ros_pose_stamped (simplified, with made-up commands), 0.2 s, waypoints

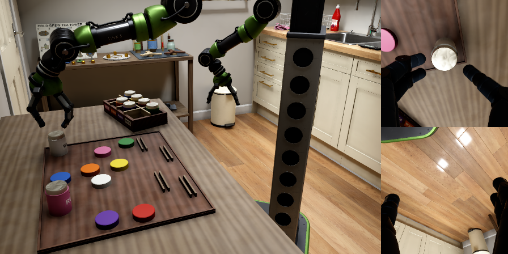R 246 -268 771, -2 -16 -99, 100 -1 -2, 126, tips 0 -75 146, 12 74 147, -12 74 147. L 548 554 932, -2 -1 -100, 94 35 -2, 52, tips 0 35 145, 12 -34 146, -12 -34 146. Base. Camera -155 1281 1308, 32 -86 -39, -94 -35 0
right_pose: {position: {x: 0.2462, y: -0.2677, z: 0.7707}, orientation: {x: 0.709, y: 0.701, z: -0.062, w: 0.049}}
right_gripper: {position: 0.1261}
right_thumb: {thumb_x: 0.0000, thumb_y: -0.0749, thumb_z: 0.1456}
right_index: {index_x: 0.0115, index_y: 0.0737, index_z: 0.1467}
right_middle: {middle_x: -0.0115, middle_y: 0.0737, middle_z: 0.1467}
left_pose: {position: {x: 0.5483, y: 0.5539, z: 0.9324}, orientation: {x: -0.571, y: -0.821, z: 0.009, w: 0.006}}
left_gripper: {position: 0.0522}
left_thumb: {thumb_x: 0.0000, thumb_y: 0.0353, thumb_z: 0.1449}
left_index: {index_x: 0.0115, index_y: -0.0341, index_z: 0.1463}
left_middle: {middle_x: -0.0115, middle_y: -0.0337, middle_z: 0.1461}
base: {forward: 0.0000, left: 0.0000, turn_left: 0.000}

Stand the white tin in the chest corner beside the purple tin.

right_pose: {position: {x: 0.2464, y: -0.2676, z: 0.7707}, orientation: {x: 0.709, y: 0.701, z: -0.062, w: 0.049}}
right_index: {index_x: 0.0115, index_y: 0.0736, index_z: 0.1468}
right_middle: {middle_x: -0.0115, middle_y: 0.0736, middle_z: 0.1468}
left_pose: {position: {x: 0.5492, y: 0.5536, z: 0.9147}, orientation: {x: -0.571, y: -0.821, z: 0.009, w: 0.006}}
left_gripper: {position: 0.0525}
left_thumb: {thumb_x: 0.0000, thumb_y: 0.0349, thumb_z: 0.1450}
left_index: {index_x: 0.0115, index_y: -0.0338, index_z: 0.1463}
left_middle: {middle_x: -0.0115, middle_y: -0.0340, middle_z: 0.1461}
base: {forward: 0.0001, left: 0.0000, turn_left: 0.000}
